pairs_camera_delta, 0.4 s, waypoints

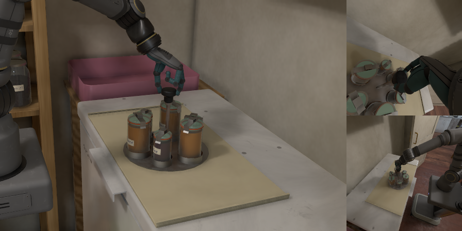R -12 -65 1137, -6 92 39, 98 14 -16, 20, tips 13 17 104, 13 63 106, 6 37 53. Base. Camera 562, 5 -92 -39

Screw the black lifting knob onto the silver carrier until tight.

position x=+1 y=+0 z=+1 rotation rx=-2.6 ry=+38.4 rz=+15.7 grip=-15 thumb thumb_x=+1 thumb_y=+15 thumb_z=-3 index index_x=+2 index_y=-16 index_z=-3 middle middle_x=+0 middle_y=+0 middle_z=+0 | base forward=+0 left=+0 turn_left=+0.0
